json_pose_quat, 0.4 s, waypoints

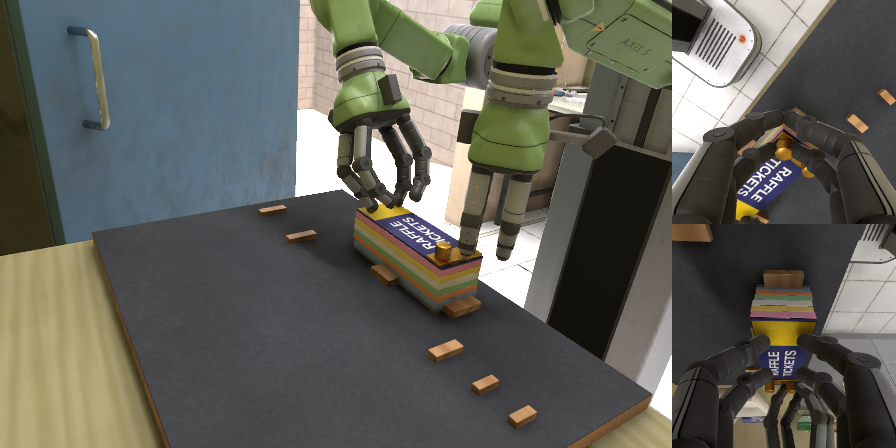R 470 8 999, -3 51 -86, -100 -6 0, 24, tips 18 -20 147, 18 20 147, -18 20 147, -18 -20 147. L 442 141 993, 0 -1 -100, 79 62 0, 0, tips 18 6 146, 18 -7 146, -18 -14 147, -18 14 147. Base. Camera 838 465 1235, -48 -76 -43, -86 51 6
{"right": {"position": [0.470, 0.008, 0.999], "rotation": [0.182, -0.701, 0.662, 0.195], "gripper": 0.024, "thumb": [0.018, -0.020, 0.147], "index": [0.018, 0.020, 0.147], "middle": [-0.018, 0.020, 0.147], "ring": [-0.018, -0.020, 0.147]}, "left": {"position": [0.442, 0.141, 0.993], "rotation": [0.002, 0.438, 0.899, -0.003], "gripper": 0.000, "thumb": [0.018, 0.006, 0.146], "index": [0.018, -0.007, 0.146], "middle": [-0.018, -0.014, 0.147], "ring": [-0.018, 0.014, 0.147]}, "base": [0.000, 0.000, 0.000]}

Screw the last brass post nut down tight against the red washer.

{"right": {"position": [0.469, 0.008, 0.992], "gripper": 0.028, "thumb": [0.019, -0.020, 0.147], "index": [0.018, 0.024, 0.148]}, "left": {"position": [0.458, 0.145, 0.992], "rotation": [0.001, 0.781, 0.625, -0.003], "thumb": [0.018, 0.005, 0.145], "index": [0.018, -0.005, 0.145], "middle": [-0.018, -0.007, 0.145], "ring": [-0.018, 0.010, 0.145]}}
